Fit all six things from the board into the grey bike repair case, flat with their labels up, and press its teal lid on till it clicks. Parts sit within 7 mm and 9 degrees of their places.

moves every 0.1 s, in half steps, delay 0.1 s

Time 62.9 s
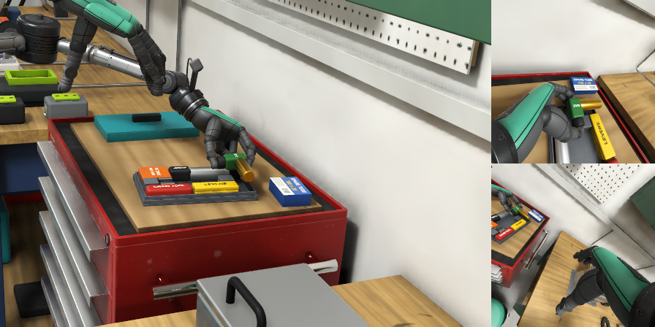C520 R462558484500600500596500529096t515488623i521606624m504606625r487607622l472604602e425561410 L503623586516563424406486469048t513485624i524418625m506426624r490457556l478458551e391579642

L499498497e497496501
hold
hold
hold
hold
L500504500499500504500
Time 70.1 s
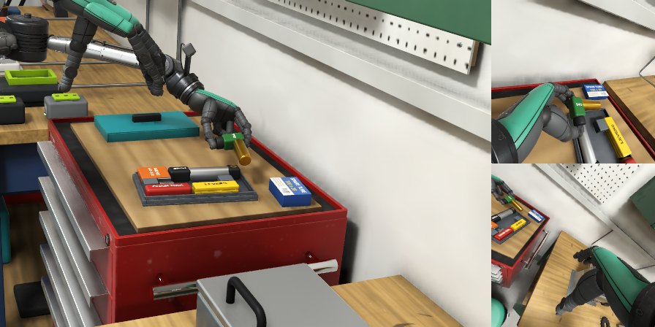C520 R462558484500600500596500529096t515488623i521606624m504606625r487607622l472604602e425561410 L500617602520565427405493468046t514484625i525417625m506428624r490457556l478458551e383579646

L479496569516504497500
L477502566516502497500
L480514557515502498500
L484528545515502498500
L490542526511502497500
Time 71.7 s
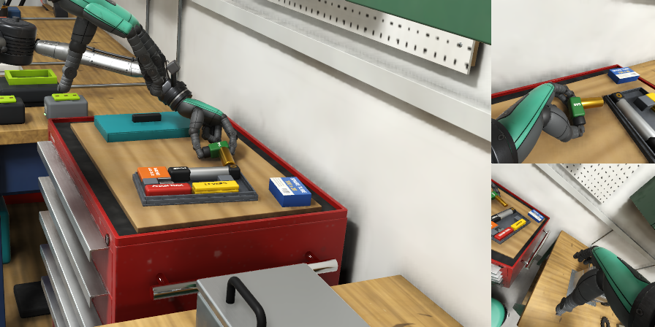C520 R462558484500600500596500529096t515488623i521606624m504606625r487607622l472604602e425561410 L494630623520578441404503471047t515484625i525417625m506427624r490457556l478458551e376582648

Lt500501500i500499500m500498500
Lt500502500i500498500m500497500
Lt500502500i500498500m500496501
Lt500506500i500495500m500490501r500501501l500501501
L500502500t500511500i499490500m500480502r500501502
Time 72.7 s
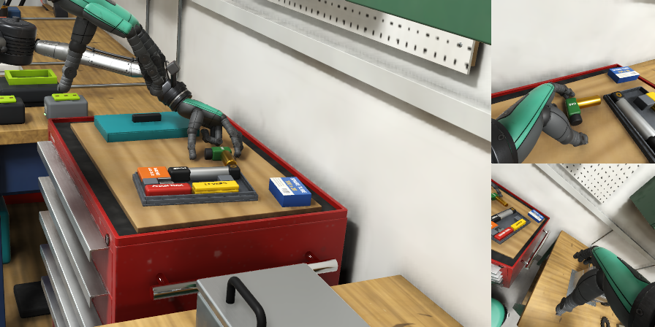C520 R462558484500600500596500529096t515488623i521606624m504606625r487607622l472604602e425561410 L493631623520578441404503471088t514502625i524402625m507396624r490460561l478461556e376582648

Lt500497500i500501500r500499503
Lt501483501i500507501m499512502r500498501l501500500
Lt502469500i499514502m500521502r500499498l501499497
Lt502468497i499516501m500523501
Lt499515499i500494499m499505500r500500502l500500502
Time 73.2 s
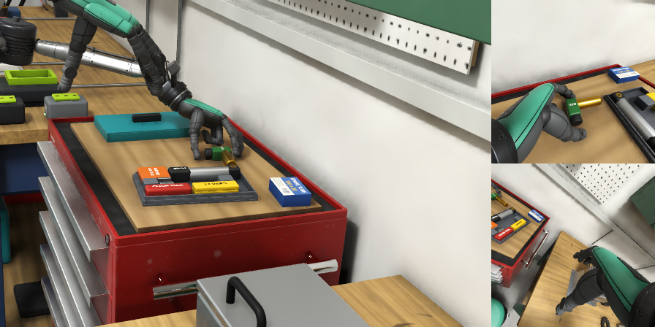C520 R462558484500600500596500529096t515488623i521606624m504606625r487607622l472604602e425561410 L494631623520578441404503471075t515492626i524408626m507396625r490460565l479461559e376582648

Lt499525498i500492498r500500502l500501503
Lt500528497i500491498
Lt500510498i500497499m499496500r500500501
Lt501500500
Lt500496501i500502500m498496500
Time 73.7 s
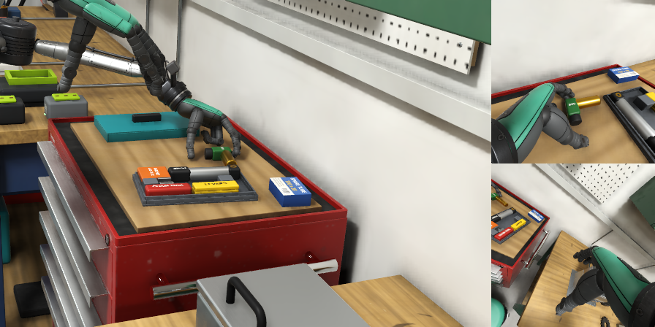C520 R462558484500600500596500529096t515488623i521606624m504606625r487607622l472604602e425561410 L493631622520578441404503471086t515506623i524403625m507407625r490460565l479461559e376582648

hold
Lm498495500
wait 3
Lm498495501
hold
hold
L504496501
L506488502502500501500
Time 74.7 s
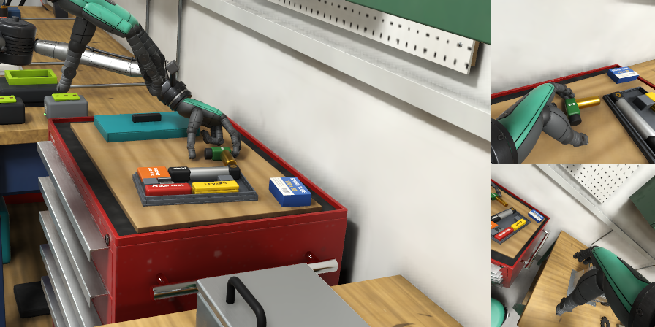C520 R462558484500600501596500529096t515488623i521606624m504606625r487607622l472604602e425561410 L493630622520578441404503471082t515502624i523405625m506405626r490460566l479461559e376582648

L506482502510500503500
L504480499518500503500m501502499
L502480494528500505500m502503499
L500480492534500506500m502503500
L502478492536500507500
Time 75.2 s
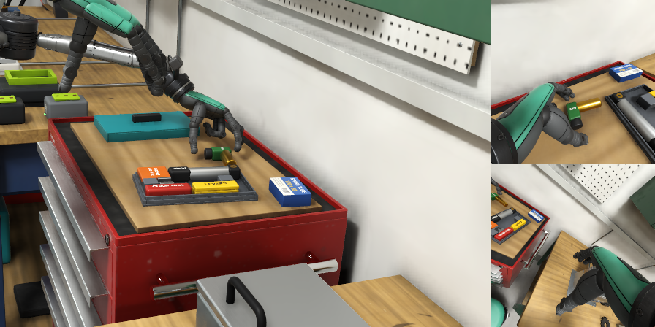C520 R462558484500600500596500529096t515488623i521606624m504606625r487607622l472604602e425561410 L494627623518586453404505472083t515502624i523405625m506403625r490460566l479461559e377579648

L502480494536502507500m500501500
L503482497536502507500
L503482497536500507500e521474492
L503482497536500507500e526470489
L503484499536500507500
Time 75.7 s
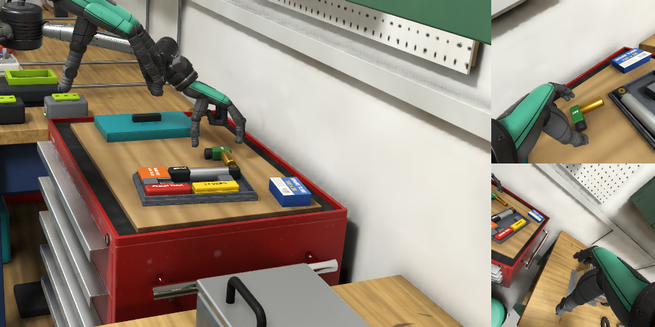C520 R462558484500600500596500529096t515488623i521606624m504606625r487607622l472604602e425561410 L495623623512597481404507474082t515502624i523405625m506405625r490460566l479461559e381573647

L504484499532502506500
L504488501525500506500
hold
L500498500506500502500
hold
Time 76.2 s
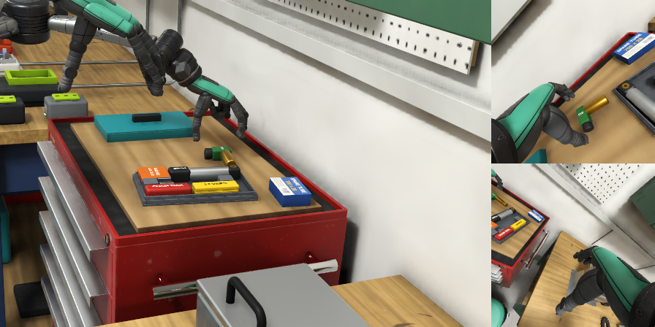C520 R462558484500600500596500529096t515488623i521606624m504606625r487607622l472604602e425561410 L495620624508600501403508476082t515502624i523405625m506405625r490460566l479461559e386568644

hold
hold
L503500484
R500500500 L506500466499498502500
L512498441499498504500
L515496425498496506500
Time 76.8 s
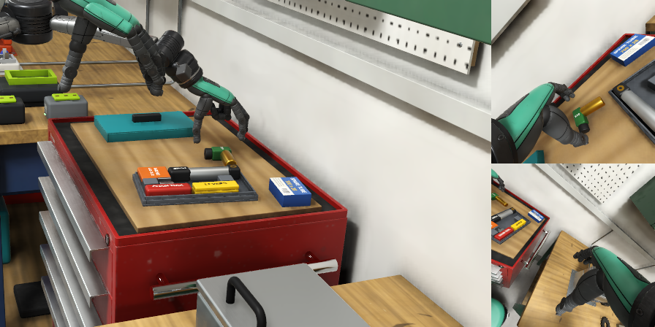C520 R462558484500600500596500529096t515488623i521606624m504606625r487607622l472604602e425561410 L496620621508600502403508476082t515502624i523405625m506405625r490460566l479461559e388568644

L517496411500496506500e554488467
L519496407500496506500e556482461
L519496405500496506500
L518498409498496508500
L514506423
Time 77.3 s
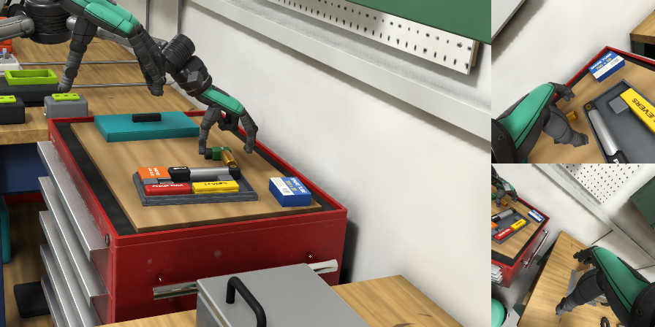C520 R462558484500600500596500529096t515488623i521606624m504606625r487607622l472604602e425561410 L500619598502600502404502472082t515502624i523405625m506405625r490460566l479461559e400565636

L512510441499498504500
L506522466
L503534484
L501540498e503510499
L499534502
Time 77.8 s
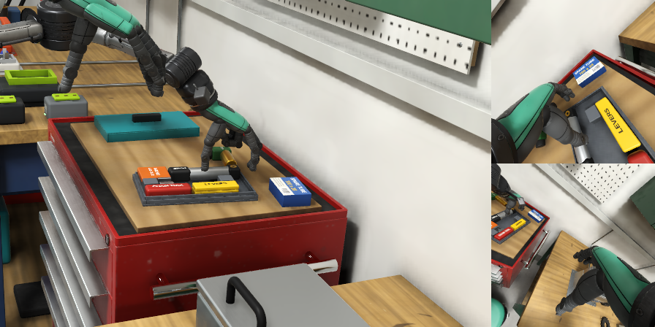C520 R462558484500600500596500529096t515488623i521606624m504606625r487607622l472604602e425561410 L502624587499600501404499471082t515502624i523405625m506405625r490460566l479461559e408567629

L499518504
L498508508
L498502508
L497500510
L496500507
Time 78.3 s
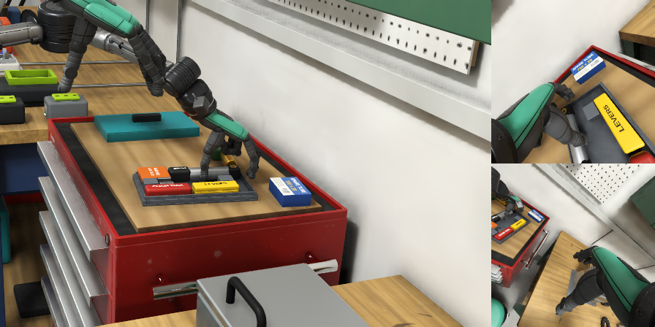C520 R462558484500600500596500529096t515488623i521606624m504606625r487607622l472604602e425561410 L502628588499600501404500471082t515502624i523405625m506405625r490460566l479461559e408568629

L498500508
hold
hold
L501498496
L502498492
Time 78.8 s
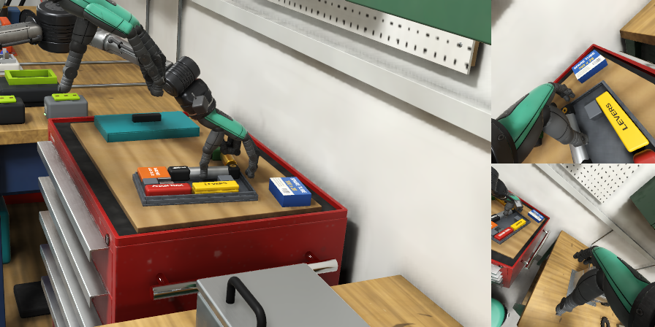C520 R462558484500600500596500529096t515488623i521606624m504606625r487607622l472604602e425561410 L502628589499600501404500471082t515502624i523405625m506405625r490460566l479461559e407568630

hold
hold
hold
L499488497t500497500i500505500m500503500
L499474496t500495500i500507500m500505500
L501462496t500495500i500507500m500505500
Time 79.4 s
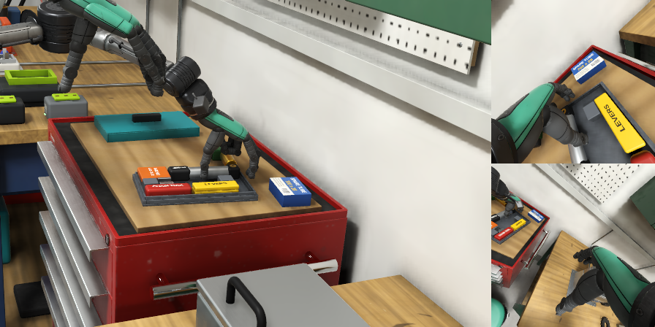C520 R462558484500600500596500529096t515488623i521606624m504606625r487607622l472604602e425561410 L502628588499600501404500471080t515501624i523406625m506405625r490460566l479461559e408568629

L499458502t500495500m500505500
L497462518501502498500i500503500m500502500
L492474539501502496500t500488500i500506501m500506500r500500498l500500498e474486521
L486488565501504496500t500498500i500501501m500501500r499500500l501500500
L482496584500504494500t500501500i500498500l500500501
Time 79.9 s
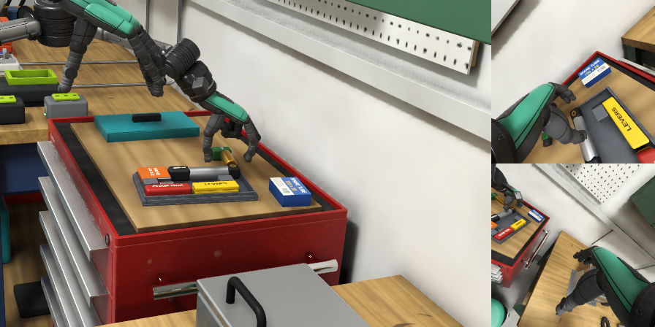C520 R462558484500600501596500529096t515488623i521606624m504606625r487607622l472604602e425561410 L501619591500600501404501472064t515493625i523415625m506412625r490460565l479461559e405565631

L478504596500504494500r500500501l500500501
L480504598500504492500
L481502593502504494500
L483502581502502494500e454508527
L488500559501502496500e465500518
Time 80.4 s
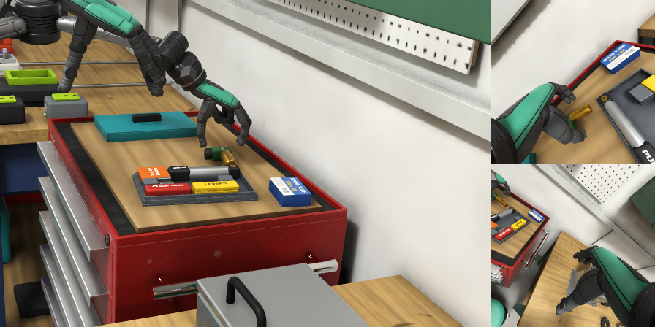C520 R462558484500600500596500529096t515488623i521606624m504606625r487607622l472604602e425561410 L497619614506600502403506475066t515493625i523413625m506412625r490460566l479461560e391568642

L492502539
L496498520501502498500
hold
hold
L501500498
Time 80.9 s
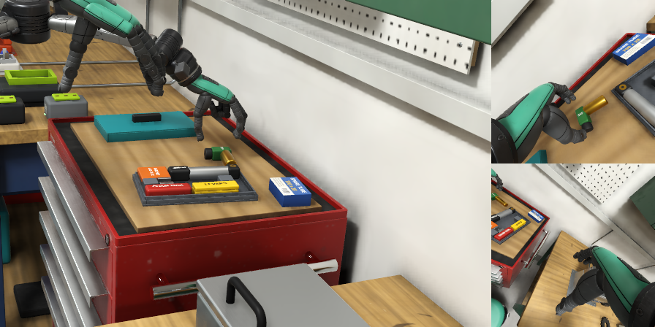C520 R462558484500600501596500529096t515488623i521606624m504606625r487607622l472604602e425561410 L495619623508600502403509477066t515493625i523413625m506412625r490460566l479461560e386568644

hold
hold
hold
L499510502500498500500
L499522502
L499534502499498502500
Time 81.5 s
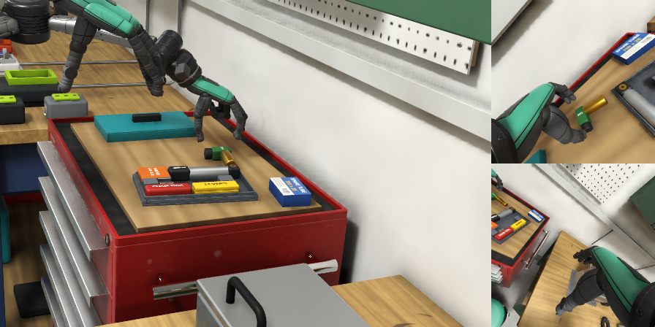C520 R462558484500600500596500529096t515488623i521606624m504606625r487607622l472604602e425561410 L495621623508600502403509476066t515493625i523413625m506412625r490460566l479461560e386568644

L499536502
L500532500
L498522499
L498512499
hold
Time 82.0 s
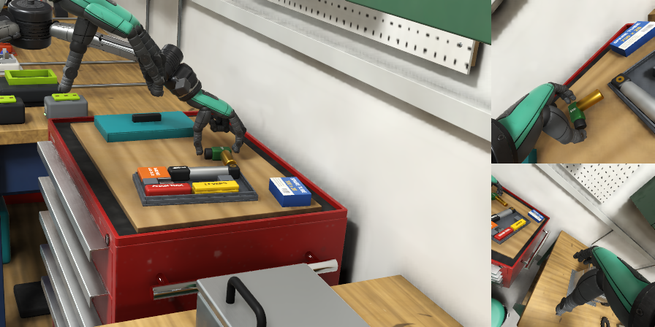C520 R462558484500600500596500529096t515488623i521606624m504606625r487607622l472604602e425561410 L495628623508600502403508475066t515493625i523413625m506412625r490460566l479461560e387571644

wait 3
L500500500t500497500i500504500m500503500
Lt500495500i500506500m500505500
Lm500505500
L500500500t500496500i500505500m500505500
Lt500496500i500499500m500505500
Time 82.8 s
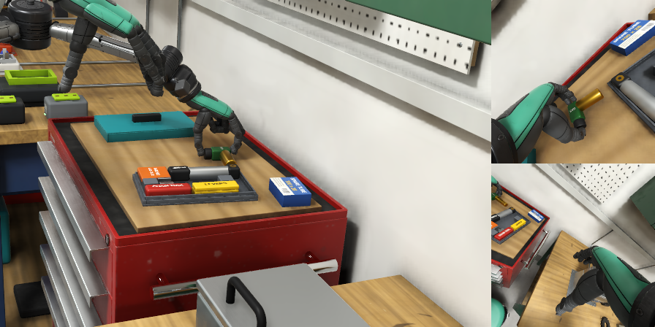C520 R462558484500600500596500529096t515488623i521606624m504606625r487607622l472604602e425561410 L495628623508600502403508475057t515489625i523418625m506417625r490460566l479461560e387571644

Lt500501500m500505500
Lt500495500i500503500m500502500
Lt500487499i500507500m500504499r500500497l500500498
Lt501481497i499510499m500507498l501500497
Lt501482498r500500497
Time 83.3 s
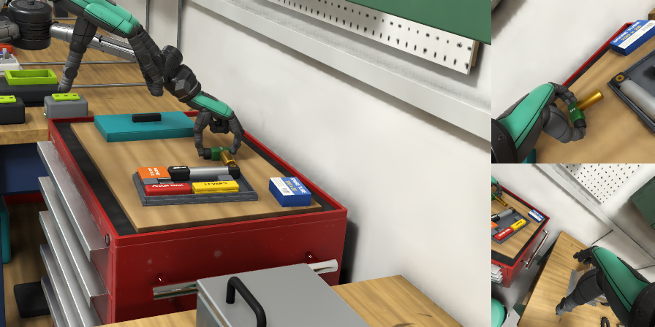C520 R462558484500600500596500529096t515488623i521606624m504606625r487607622l472604602e425561410 L495628623508600502403508475054t515488625i524419625m506419625r490460564l479461558e387571644

Lt501482497i499510499m500510498r500500497l501499497
L500496500r500500497
L500492500r500500497l500500498
L500480500t501482498r500500497l500500498
L500466500
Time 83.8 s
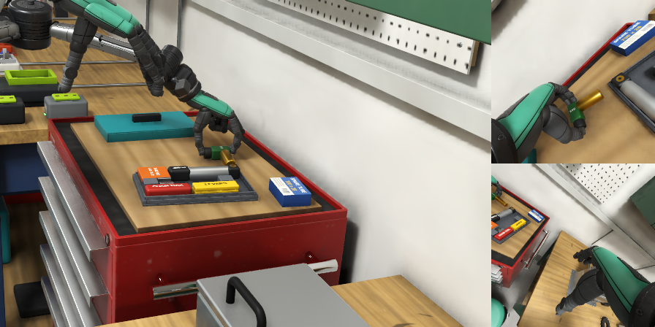C520 R462558484500600500596500529096t515488623i521606624m504606625r487607622l472604602e425561410 L495628623508600502403508475053t515488624i523420625m506420625r490460560l479460555e387571644

L500454494m500509498r500499498l500499498
L503446484e508476494
L509448459500498500500
L516458429500496500500r499499499l500499499
L518476401500496500500
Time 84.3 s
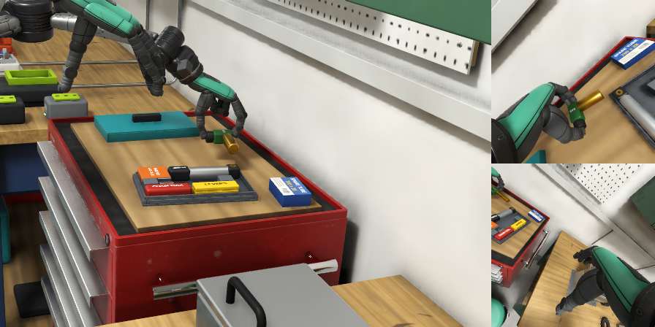C520 R462558484500600500596500529096t515488623i521606624m504606625r487607622l472604602e425561410 L496617618508600502404508474053t515488624i523420625m506420625r491459557l479459552e388567643

L524490384500496500500e561486460
L524504384500496500500r500499499e565488453
L522514398500496500500e561492452
L518516424
L510518449500498500500
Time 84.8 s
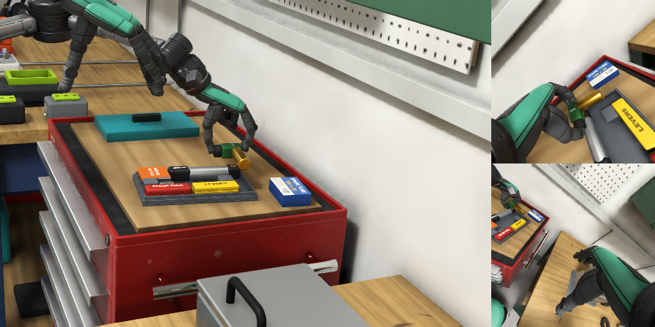C520 R462558484500600500596500529096t515488623i521606624m504606625r487607622l472604602e425561410 L502616592507600503405508471053t515488624i523420625m507420625r490458556l478458551e402564634

L505512470
L502506486
hold
hold
hold
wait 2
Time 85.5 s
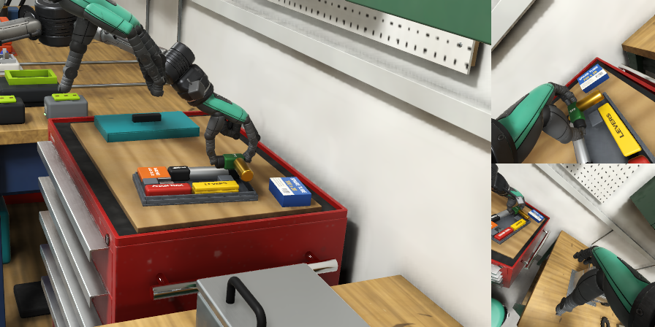C520 R462558484500600500596500529096t515488623i521606624m504606625r487607622l472604602e425561410 L503619586507600503405508470053t515488624i523420625m507420625r490458556l478458551e407565630

hold
L500510500498500499500
L502522501496500499500
L501532503
L499532502
L498528499
L499522497
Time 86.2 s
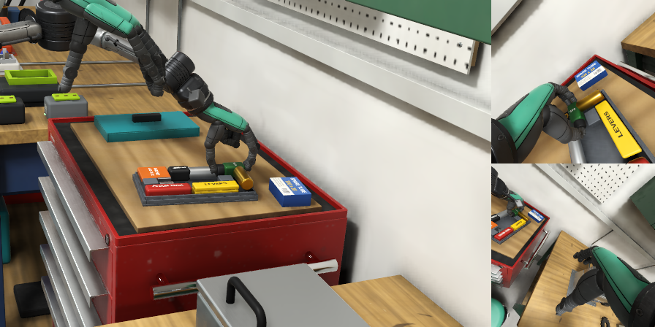C520 R462558484500600500596500529096t515488623i521606624m504606625r487607622l472604602e425561410 L503624587508600501405508470053t515488624i523420625m507420625r490458556l478458551e407568630

hold
L500504500
hold
hold
Lt501490500i500504500m500504500
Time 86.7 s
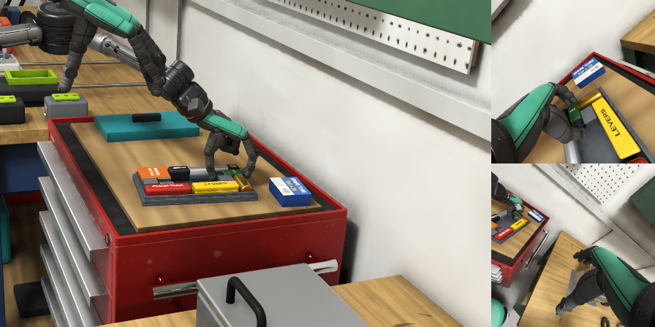C520 R462558484500600500596500529096t515488623i521606624m504606625r487607622l472604602e425561410 L503627586508600501405508470053t515488624i523420625m507420625r490458556l478458551e407569630

L500500500t499500500i500501500m500501500
Lt500501500i500499500m500499500
Lt500501500i500498500m500498500
Lt500501500i500498500m500498500
Lt500502500i500497500m500497500
Lt500504500i500495500m500495500r500500503l500501502
Lr500501504l501503503
Lt500502500r500503505l501502505
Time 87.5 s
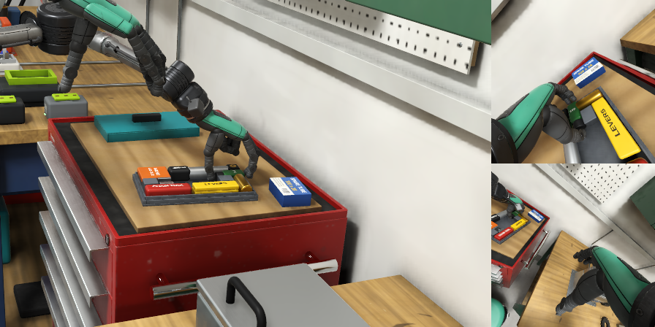C520 R462558484500600500596500529096t515488623i521606624m504606625r487607622l472604602e425561410 L503628586508600501405508470063t515493625i524414625m507414625r490458558l478459553e407569630

L499494502r500501505l500501503
L500482500r500500504l500501503
L503464499r500499503l500500502e501480496
L508450496499500502500r500500502e505474491
L523450495499500504500r500500502l501500502e514478481
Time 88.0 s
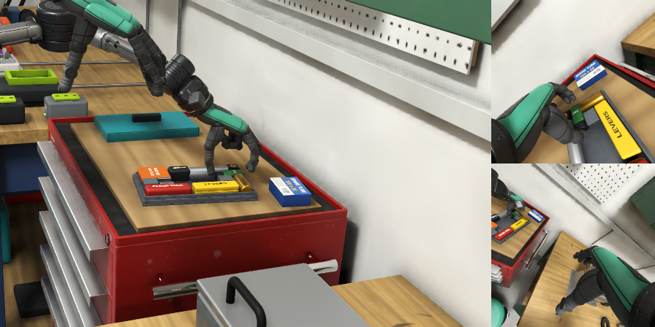C520 R462558484500600500596500529096t515488623i521606624m504606625r487607622l472604602e425561410 L504623586508600501405508470066t515494625i524413625m507413625r490459564l478461558e407568630

L545458491498500506500e527486467
L569474486500500506500l500500501e547498443
L590490480500502506500e561506420
L595504477500502506500
L588512481
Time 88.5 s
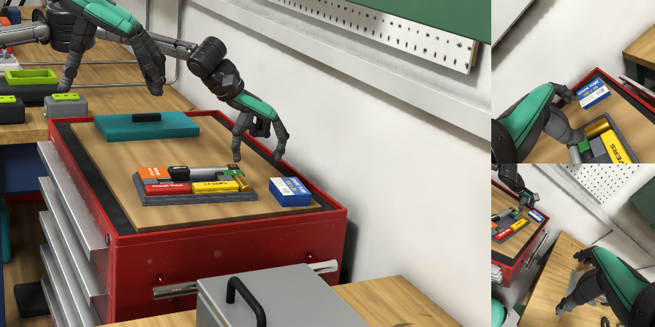C520 R462558484500600500596500529096t515488623i521606624m504606625r487607622l472604602e425561410 L519616583502600500404502471066t515494625i524413625m507413625r490459566l478461559e416565619

L567514485499500502500
L547512490499500502500
L529508494
hold
hold
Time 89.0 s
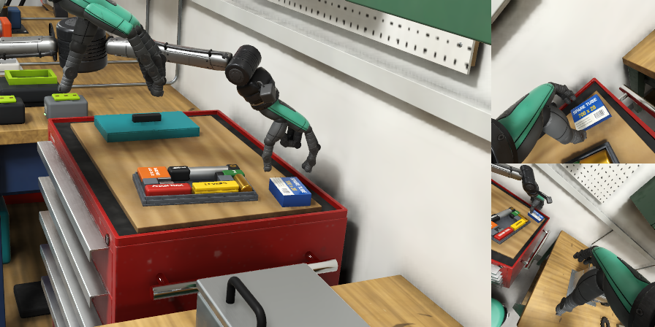C520 R462558484500600500596500529096t515488623i521606624m504606625r487607622l472604602e425561410 L532619580499600500404499471066t515494625i524413625m507413625r490459566l478461559e426570599

hold
hold
hold
L502510501
L503520499502502501500
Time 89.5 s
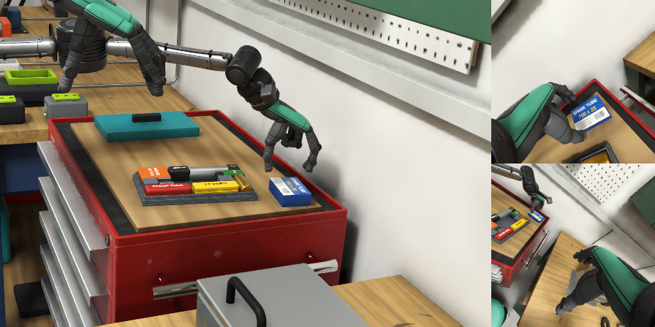C520 R462558484500600500596500529096t515488623i521606624m504606625r487607622l472604602e425561410 L532619580500600500404500471066t515494625i524413625m507413625r490459566l478461559e426570598

L501530498
L500532500
L499528502
L500522500
L500512500
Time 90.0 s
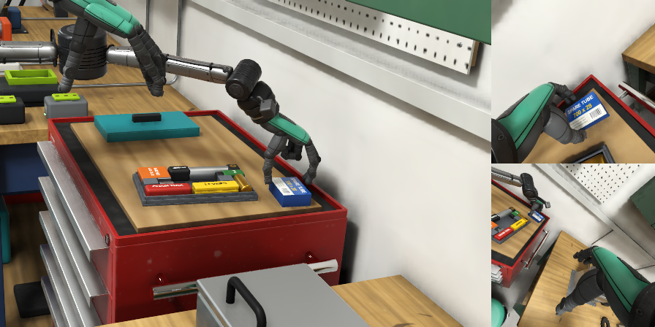C520 R462558484500600500596500529096t515488623i521606624m504606625r487607622l472604602e425561410 L532625580499600501404500472066t515494625i524413625m507413625r490459566l478461559e427573598

hold
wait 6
Lt500495500i500505500m500505500
L497500501
Li500505500m500505500
Lt500496500i500505500m500505500
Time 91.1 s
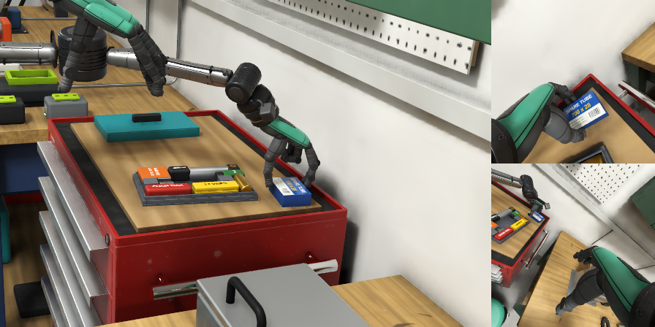C520 R462558484500600500596500529096t515488623i521606624m504606625r487607622l472604602e425561410 L532627580499600501404500472061t515492625i524415625m507415625r490459566l478461559e427574598

L500500500t500496500i500505500m500505500
Lt500501500i500501500m500501500
Lt500495500i500501500m500501500
Lt501489499i500503500m500503499r500500497l501499498
Lt501485499i499505500m500505499
Lt501487499i499506500m500506499r500500497l501499497
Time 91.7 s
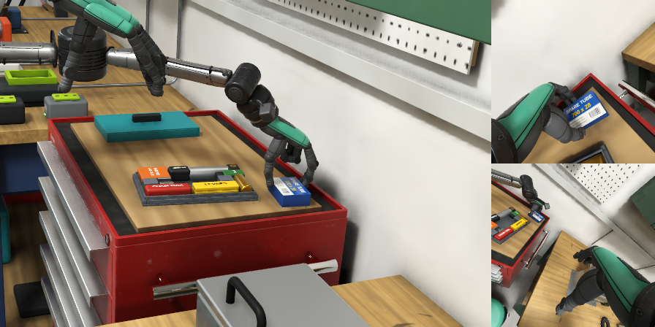C520 R462558484500600500596500529096t515488623i521606624m504606625r487607622l472604602e425561410 L532627580499600501404500472054t515488624i524419626m507419625r490459564l479461558e427574598

Lt501486499i499508499m499508499r500500497
L500496500r500500497l500500498
L500492500r500500497l500500498
L500480500r500500497l500500498
L500466500
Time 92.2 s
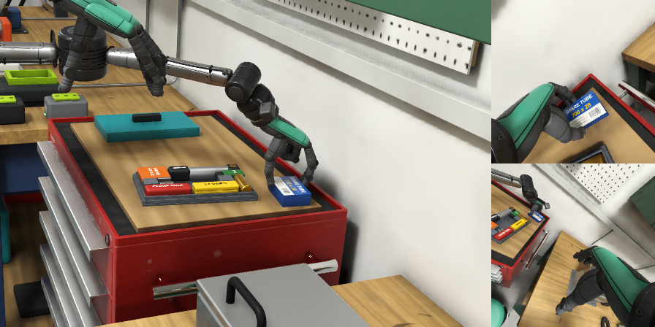C520 R462558484500600500596500529096t515488623i521606624m504606625r487607622l472604602e425561410 L532626580499600501404500472053t515488625i523420625m506421625r490459560l479460555e427574598

L496456499500504500500t500486498r500499497l500499498
L492456498499512502500
L481460500499524502500e487476536
L469462499498540499500r499499499l500499498
L454470500500552500500
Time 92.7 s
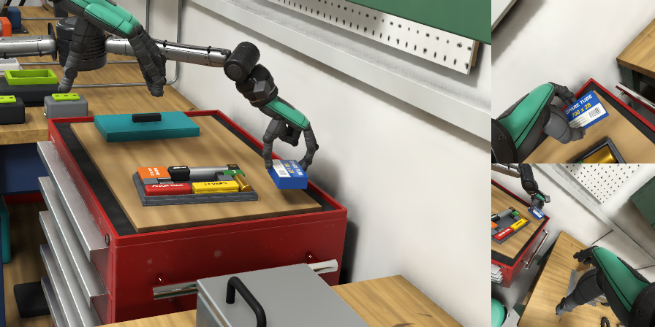C520 R462558484500600501596500529096t515488623i521606624m504606625r487607622l472604602e425561410 L530617580499600501401499483053t515488624i523420625m506421625r490459557l478459552e425570601

L446478500500558500500
L440488498500560500500
L438494497498562499500
L438498497498562499500e464514556
L438500497499562502500
